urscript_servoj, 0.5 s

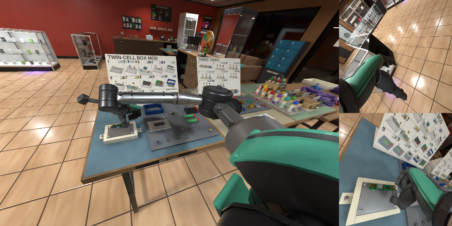R joints 89 44 -83 109 46 -107 103, 530 -195 40, 1 -5 -100, 69 -72 5, 7, tips 17 31 106, 18 63 108, 6 43 74, -10 40 66, -21 39 60. L joints 109 68 -60 106 69 -112 58, 477 360 297, 0 0 -100, -85 -53 0, 96, tips 15 12 123, 21 -106 124, 4 -106 125, -13 -107 122, -28 -104 102. Torso joints 231. Base. Head -40 30. Camera 131 -58 398, 58 -56 -59, -64 -76 9
servoj([1.5563, 0.7703, -1.4478, 1.9092, 0.8096, -1.8618, 1.8054]) # right
rq_move(238) # right
set_thumb([0.017, 0.031, 0.106]) # right
set_index([0.018, 0.063, 0.108]) # right
set_middle([0.006, 0.043, 0.074]) # right
set_ring([-0.010, 0.040, 0.066]) # right
set_little([-0.021, 0.039, 0.060]) # right
servoj([1.9041, 1.1785, -1.0489, 1.8497, 1.1973, -1.9535, 1.0060]) # left
rq_move(0) # left
set_thumb([0.015, 0.012, 0.123]) # left
set_index([0.021, -0.106, 0.124]) # left
set_middle([0.004, -0.106, 0.125]) # left
set_ring([-0.013, -0.107, 0.122]) # left
set_little([-0.028, -0.104, 0.102]) # left
set_torso([0.231])
set_base([0.000, 0.000, 0.0000])
set_head([-0.7038, 0.5224])

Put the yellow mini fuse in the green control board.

servoj([1.5322, 1.2972, -1.3914, 2.2727, 0.8686, -1.4533, 1.3188]) # right
rq_move(228) # right
set_thumb([0.017, 0.029, 0.106]) # right
set_index([0.017, 0.065, 0.107]) # right
set_middle([0.006, 0.044, 0.074]) # right
servoj([1.9037, 1.1800, -1.0486, 1.8499, 1.1977, -1.9526, 1.0053]) # left
